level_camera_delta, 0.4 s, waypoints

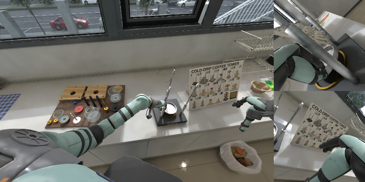R 352 337 185, 0 100 0, 38 0 93, 81, tips 13 -10 103, 18 89 104, 3 90 105. L 163 606 385, 31 94 10, -90 33 -29, 0, tips 12 -35 104, 17 -43 105, 3 -44 105. Base. Head 22 45. Camera 1455, -1 74 68, 100 2 0

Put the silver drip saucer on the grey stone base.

R500500500500500500500 L499515499500500500500t505471484i498521488m502513492 B500500500
